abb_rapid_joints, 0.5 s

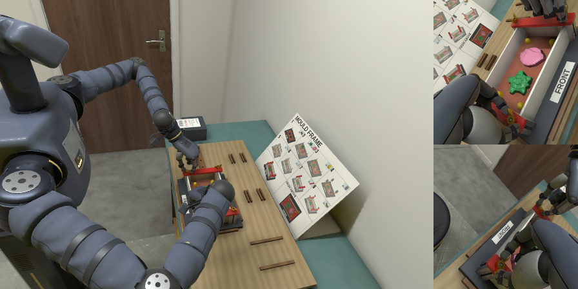R joints 79 46 -91 102 112 -61 -60, 453 -112 107, 1 -1 -100, -28 96 -1, 6, tips 12 32 124, 16 62 125, 6 44 74, -9 41 66, -22 39 59. L joints 86 50 -104 126 46 -55 58, 456 103 106, 0 1 -100, -83 56 1, 8, tips 18 -31 124, 15 -63 126, 6 -43 73, -10 -40 65, -21 -39 58. Torso joints 708. Base. Camera 328 -667 847, 23 75 -62, 97 -24 7
T_ROB_R: MoveAbsJ [78.8,46.4,-90.9,101.8,111.7,-61.2,-60.2], vmax, fine, tool0;
T_ROB_R: g_MoveTo 5.9;
T_ROB_R: Set_thumb [12.0,31.8,124.3];
T_ROB_R: Set_index [15.8,61.5,124.9];
T_ROB_R: Set_middle [6.2,43.9,74.0];
T_ROB_R: Set_ring [-9.5,40.6,65.7];
T_ROB_R: Set_little [-21.6,38.7,59.2];
T_ROB_L: MoveAbsJ [86.1,49.6,-104.2,126.3,46.3,-54.5,57.5], vmax, fine, tool0;
T_ROB_L: g_MoveTo 7.5;
T_ROB_L: Set_thumb [18.1,-30.8,124.4];
T_ROB_L: Set_index [15.1,-63.1,125.6];
T_ROB_L: Set_middle [6.3,-43.4,72.6];
T_ROB_L: Set_ring [-10.0,-40.3,64.5];
T_ROB_L: Set_little [-21.1,-39.4,58.1];
Set_torso [708.4];
Set_base [0.0,0.0,0.0];

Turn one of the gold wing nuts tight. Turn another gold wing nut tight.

T_ROB_R: MoveAbsJ [82.4,53.6,-97.8,116.9,82.5,-43.2,-5.3], vmax, fine, tool0;
T_ROB_R: g_MoveTo 3.3;
T_ROB_R: Set_thumb [15.2,34.7,123.7];
T_ROB_R: Set_index [15.0,61.8,124.8];
T_ROB_R: Set_middle [6.2,43.7,72.9];
T_ROB_R: Set_ring [-10.5,40.6,64.2];
T_ROB_R: Set_little [-20.6,39.7,58.2];
T_ROB_L: MoveAbsJ [93.3,49.9,-111.2,114.0,92.4,-36.1,-12.7], vmax, fine, tool0;
T_ROB_L: g_MoveTo 5.9;
T_ROB_L: Set_thumb [14.9,-31.1,124.1];
T_ROB_L: Set_index [15.5,-61.0,125.1];
T_ROB_L: Set_middle [6.2,-43.3,72.4];
T_ROB_L: Set_ring [-10.1,-40.4,64.4];
T_ROB_L: Set_little [-20.8,-39.3,57.9];
